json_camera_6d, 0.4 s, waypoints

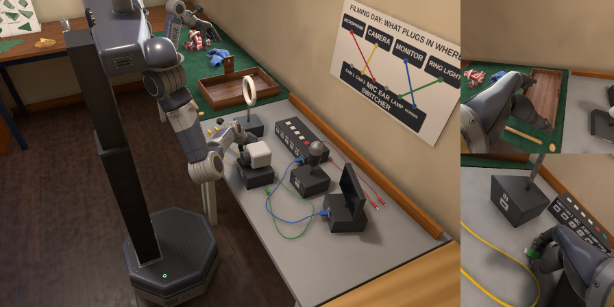R 71 -12 1508, -4 69 73, 75 -46 48, 14, tips 15 31 124, 24 60 125, 6 61 124, -10 40 64, -21 39 58. L -87 -521 1562, 38 82 44, -51 58 -63, 96, tips 15 12 123, 21 -106 124, 4 -106 125, -13 -107 122, -28 -104 102. Base. Camera 1011, -1 -75 -67
{"right": {"position": [0.071, -0.012, 1.508], "rotation": [-0.663, -0.561, 0.495, 0.748, -0.461, 0.478], "gripper": 0.014, "thumb": [0.015, 0.031, 0.124], "index": [0.024, 0.060, 0.125], "middle": [0.006, 0.061, 0.124], "ring": [-0.010, 0.040, 0.064], "little": [-0.021, 0.039, 0.058]}, "left": {"position": [-0.087, -0.521, 1.562], "rotation": [0.771, -0.012, -0.637, -0.514, 0.579, -0.633], "gripper": 0.096, "thumb": [0.015, 0.012, 0.123], "index": [0.021, -0.106, 0.124], "middle": [0.004, -0.106, 0.125], "ring": [-0.013, -0.107, 0.122], "little": [-0.028, -0.104, 0.102]}, "base": [0.000, 0.000, 0.000]}

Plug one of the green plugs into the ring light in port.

{"right": {"position": [0.071, -0.012, 1.508], "rotation": [-0.662, -0.562, 0.496, 0.748, -0.460, 0.478], "gripper": 0.000, "thumb": [0.020, 0.071, 0.103], "index": [0.020, 0.038, 0.116], "middle": [0.005, 0.044, 0.115], "ring": [-0.010, 0.040, 0.060], "little": [-0.021, 0.039, 0.054]}, "left": {"position": [-0.087, -0.522, 1.563], "rotation": [0.771, -0.012, -0.637, -0.514, 0.578, -0.633], "gripper": 0.096, "thumb": [0.015, 0.012, 0.123], "index": [0.021, -0.106, 0.124], "middle": [0.004, -0.106, 0.125], "ring": [-0.013, -0.107, 0.122], "little": [-0.028, -0.104, 0.102]}, "base": [0.000, 0.000, 0.000]}
